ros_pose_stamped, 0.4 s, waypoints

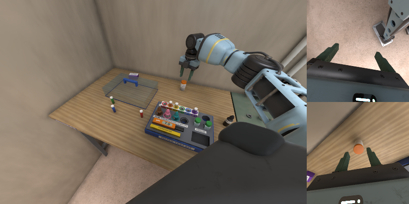R 620 -508 905, 1 1 -100, -95 -30 -1, 52. L 1 290 350, 33 -2 -94, -63 -75 -21, 110. Base. Camera 200 -39 1270, 62 -33 -71, -48 -88 0
right_pose: {position: {x: 0.6201, y: -0.5080, z: 0.9050}, orientation: {x: -0.806, y: 0.592, z: 0.000, w: 0.009}}
right_gripper: {position: 0.0519}
left_pose: {position: {x: 0.0007, y: 0.2897, z: 0.3499}, orientation: {x: -0.921, y: 0.350, z: -0.162, w: 0.050}}
left_gripper: {position: 0.1100}
base: {forward: 0.0000, left: 0.0000, turn_left: 0.000}

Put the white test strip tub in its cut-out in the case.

right_pose: {position: {x: 0.6178, y: -0.5063, z: 0.8623}, orientation: {x: -0.806, y: 0.592, z: -0.004, w: 0.001}}
left_pose: {position: {x: 0.0007, y: 0.2897, z: 0.3498}, orientation: {x: -0.921, y: 0.350, z: -0.162, w: 0.050}}
base: {forward: 0.0002, left: 0.0000, turn_left: 0.000}
